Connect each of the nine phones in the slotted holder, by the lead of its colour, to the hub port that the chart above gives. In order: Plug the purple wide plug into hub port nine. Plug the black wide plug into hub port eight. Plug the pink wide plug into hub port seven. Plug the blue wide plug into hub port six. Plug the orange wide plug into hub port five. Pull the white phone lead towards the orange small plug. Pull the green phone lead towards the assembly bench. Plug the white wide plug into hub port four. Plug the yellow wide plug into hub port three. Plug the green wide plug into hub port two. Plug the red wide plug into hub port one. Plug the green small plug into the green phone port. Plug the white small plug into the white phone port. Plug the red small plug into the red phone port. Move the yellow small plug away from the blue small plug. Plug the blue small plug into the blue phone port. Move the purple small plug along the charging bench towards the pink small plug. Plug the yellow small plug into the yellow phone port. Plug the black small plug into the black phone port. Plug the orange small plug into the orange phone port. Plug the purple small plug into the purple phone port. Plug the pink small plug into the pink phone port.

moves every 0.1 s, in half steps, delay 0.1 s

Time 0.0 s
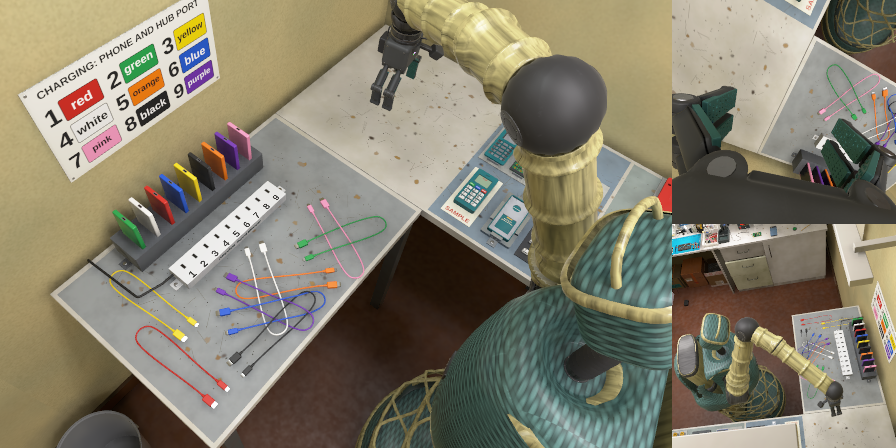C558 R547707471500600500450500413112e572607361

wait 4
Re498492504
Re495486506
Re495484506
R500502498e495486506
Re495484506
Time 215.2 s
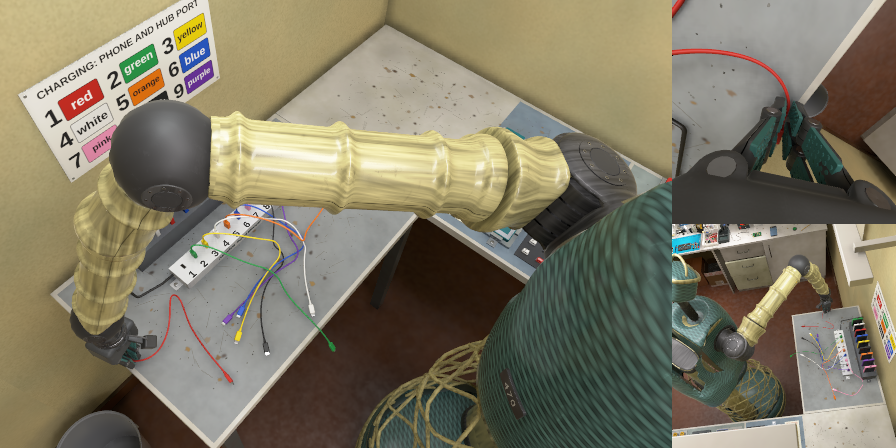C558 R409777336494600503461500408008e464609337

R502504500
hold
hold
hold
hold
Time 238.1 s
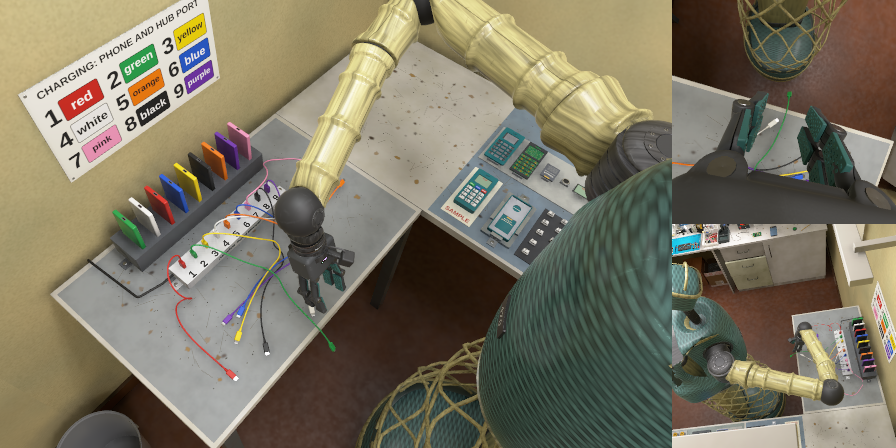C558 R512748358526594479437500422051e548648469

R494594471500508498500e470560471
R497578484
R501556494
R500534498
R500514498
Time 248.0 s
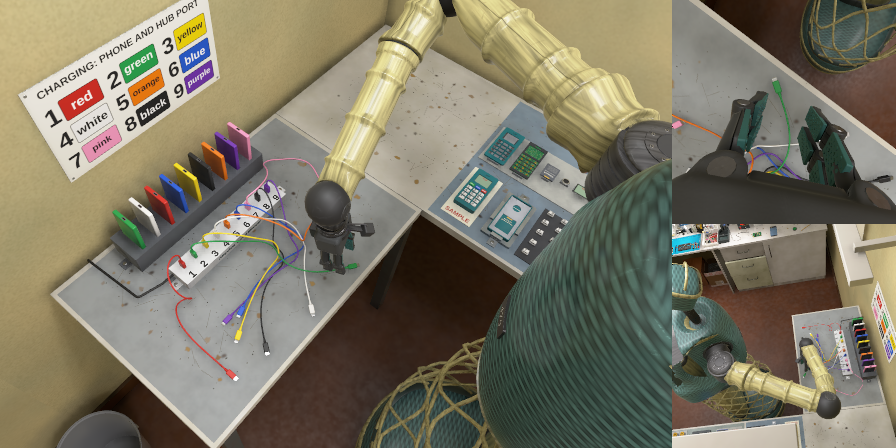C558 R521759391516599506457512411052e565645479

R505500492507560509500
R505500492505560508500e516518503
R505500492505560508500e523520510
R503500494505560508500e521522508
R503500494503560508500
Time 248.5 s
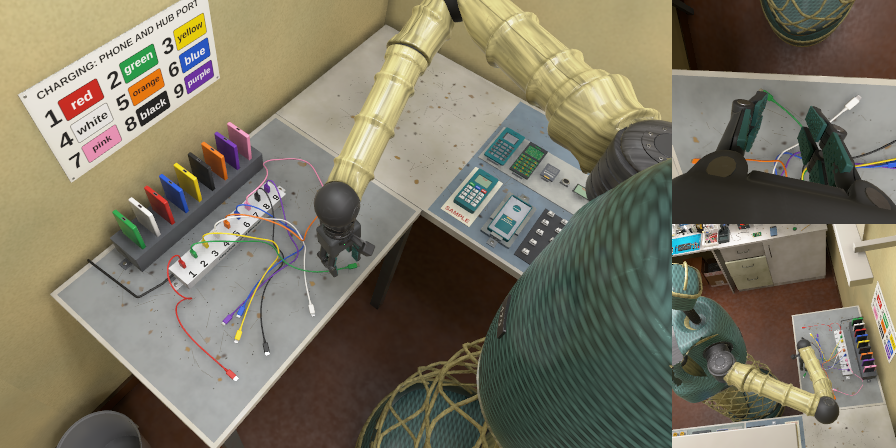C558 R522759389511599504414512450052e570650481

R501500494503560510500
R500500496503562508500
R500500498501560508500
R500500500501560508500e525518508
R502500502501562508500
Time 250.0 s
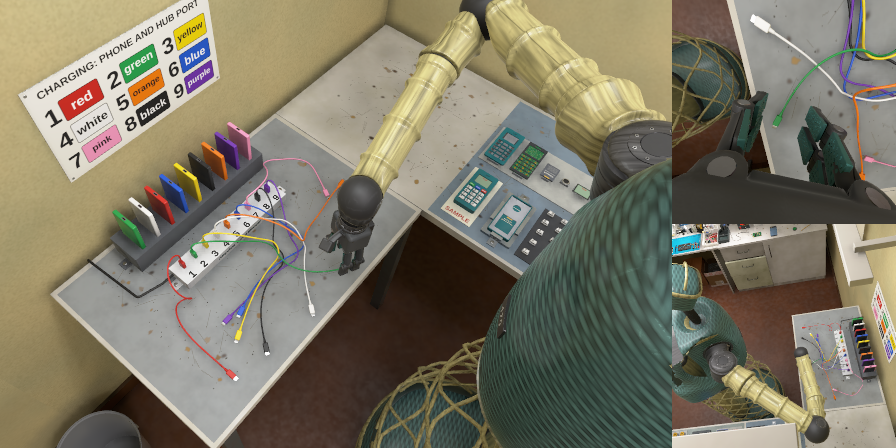C558 R524762392494600499465499594052e591662486

R510540505498530502500
R508540503500516502500
R504528500
R500514500500500500500
hold
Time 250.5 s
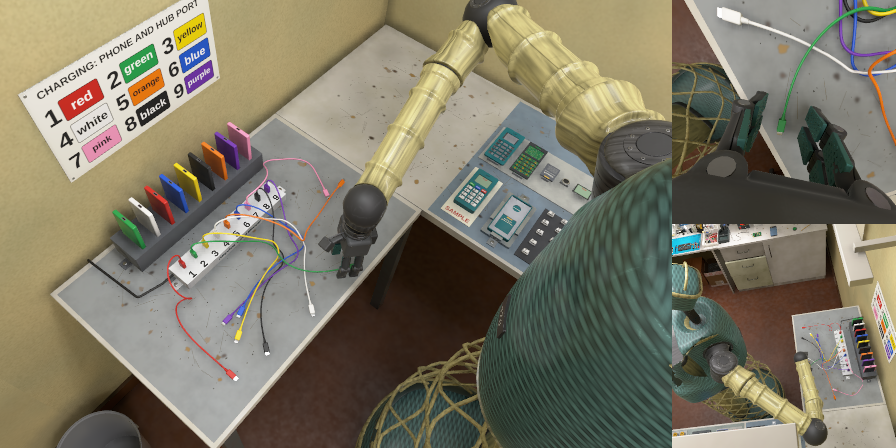C558 R526770393493600499480500598052e593666485

R500500498
hold
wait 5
R498502500500500500471
R498508500
R500516502500496500500
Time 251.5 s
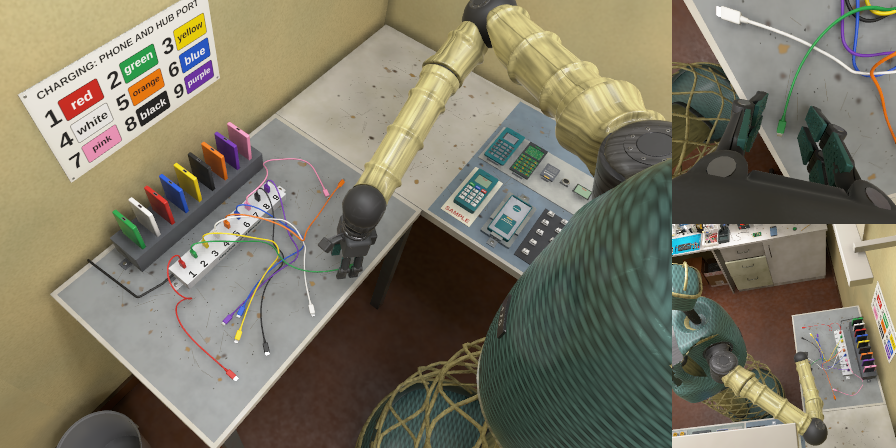C558 R525771393493600499479500598038e592666485

R500522504500492500500e502510498
R500526504500492500500e500514496
R502526502500494500500
R500520500500496500500
R500512500
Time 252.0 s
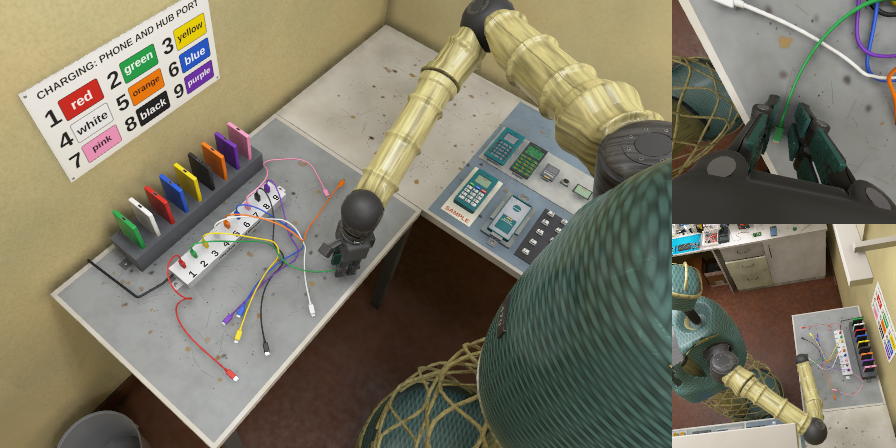C558 R525777394493600498473500596023e592668484

hold
R500510500500500500490
R500510500500500500490
R500510500500500502490
R500508500502500502496
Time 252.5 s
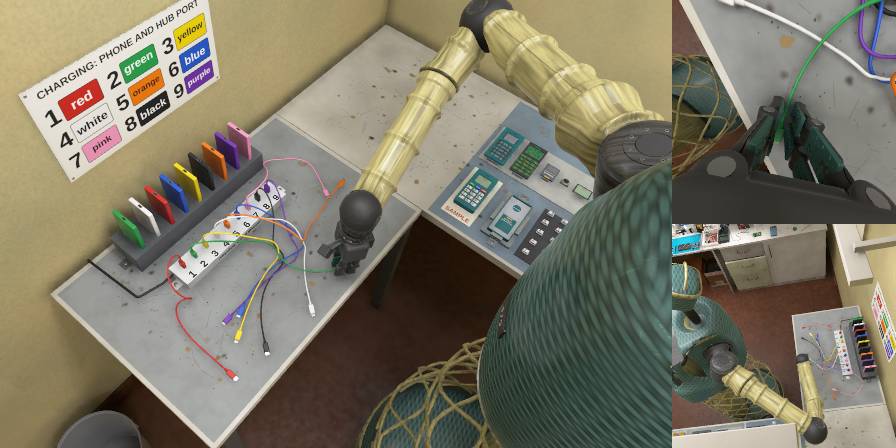C558 R525777394494600498473501596013e591668484

hold
R500508500500500502500
hold
hold
R498498504500500502494
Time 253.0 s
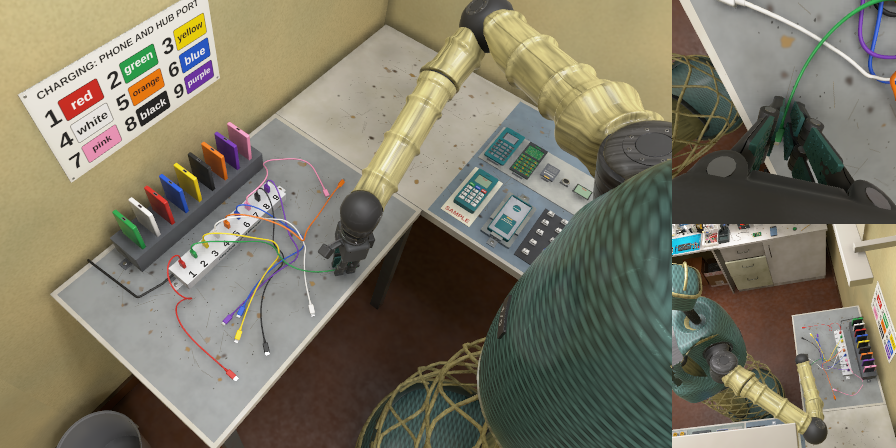C558 R525777394494600498473500596011e591668484

R495486510500500502494
R487460515500500502494
R476436520500496502500
R460418523501490506500e517462512
R444408525501484514500
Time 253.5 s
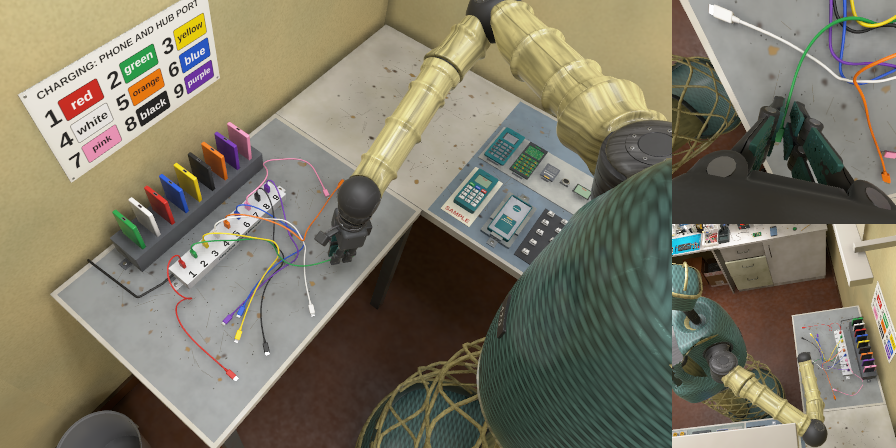C558 R520764398491600498470499595011e595661486

R434408522500480524500
R428412518499478534500
R424420515498482542500
R422426515498484546500
R417434511496486548500e538496505
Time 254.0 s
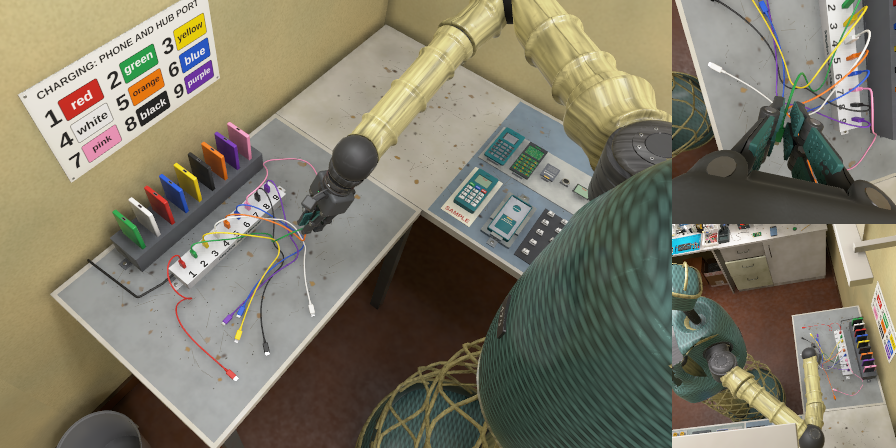C558 R500741404461592493456487589011e603652489

R411442508496486550500e528506502
R407452506494488548500e516512501
R401460503490488545500
R396470499487486539500
R394478497483484535500
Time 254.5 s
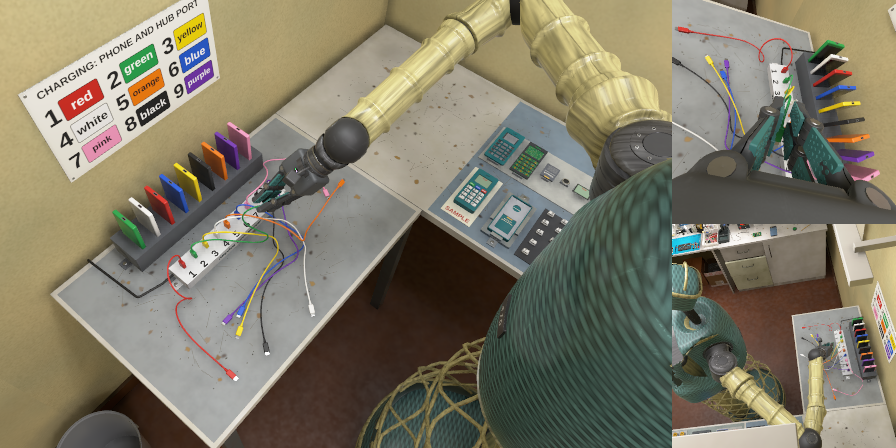C558 R474729406429568481453475584011e604654489

R394484497477484530500
R396490495472482526500
R400494493466480521500
R402498493464478517500
R412496494467478513500
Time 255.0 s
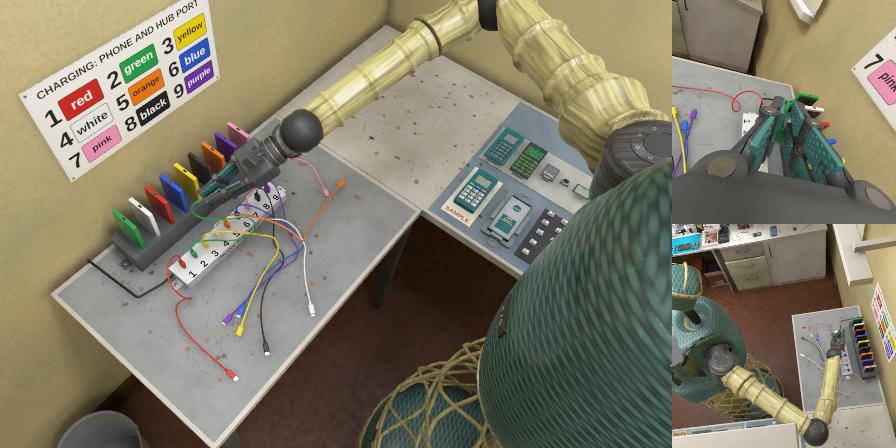C558 R446726405423542452443486581011e588655486

R420496495469478511500
R420496495473476512500e393470462
R412496492473472512500e390494452
R405500488475474510500
R397504483479478510500
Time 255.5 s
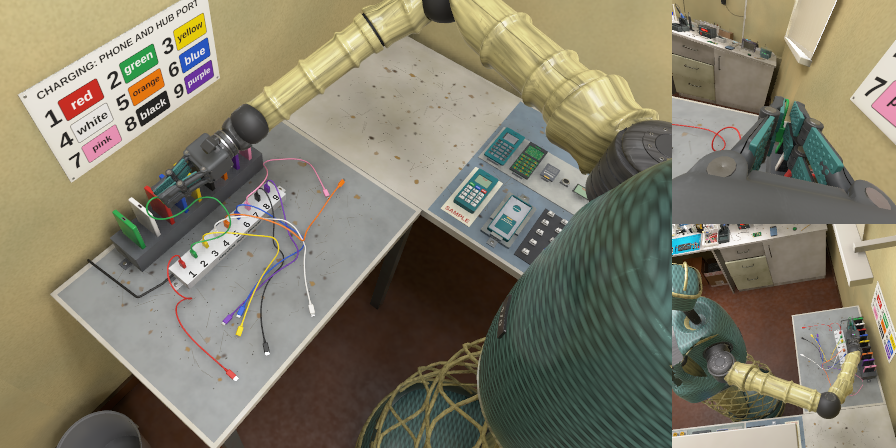C558 R423726404434518427426499567011e557649475

R405510480487486507500
R423522481496494504500
R453528488
R478526494
R494518499
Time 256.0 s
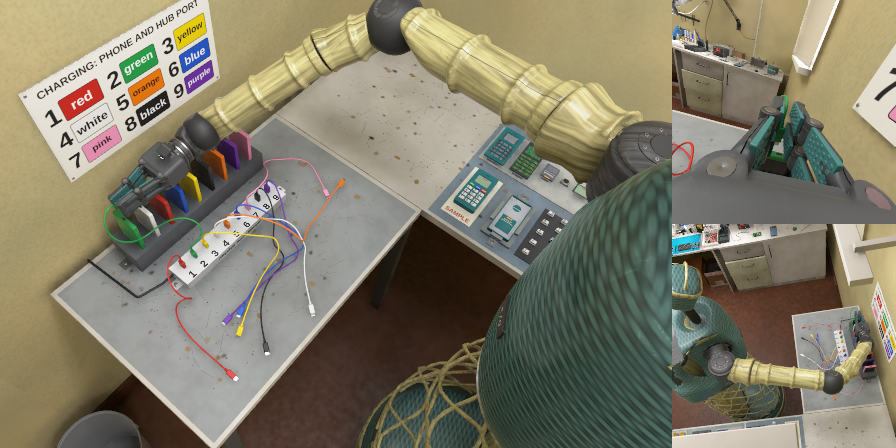C558 R405731401439511421421500561011e539656461

R500508498500502500500
hold
hold
hold
R502498502
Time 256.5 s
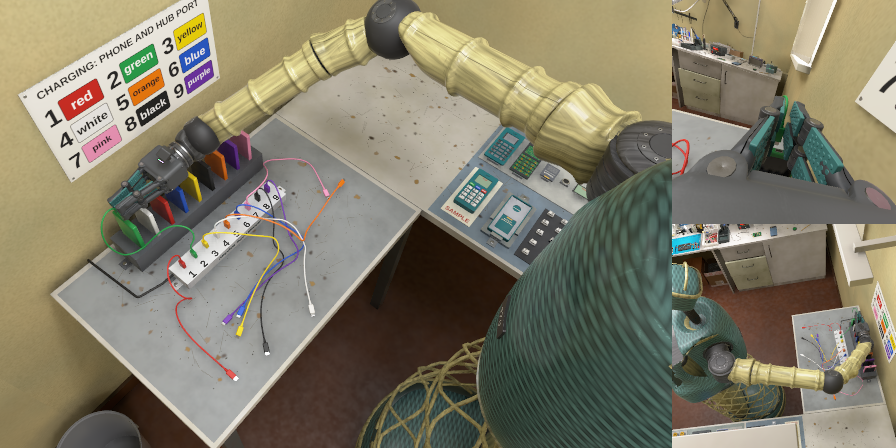C558 R405732400439511422421500562011e539657461

R502500502500500500507
R497502506
R495506510
R493506507
R496506502
